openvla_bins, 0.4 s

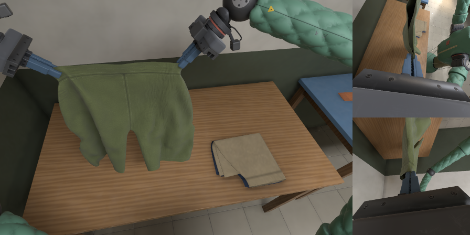R 17 -161 552, -66 55 51, 30 82 -49, 2. L -322 -123 507, 71 33 62, 17 78 -61, 3. Base. Camera 913, 3 -61 -79

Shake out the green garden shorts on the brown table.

132 153 124 130 128 128 0 127 154 124 130 128 128 0 127 128 128
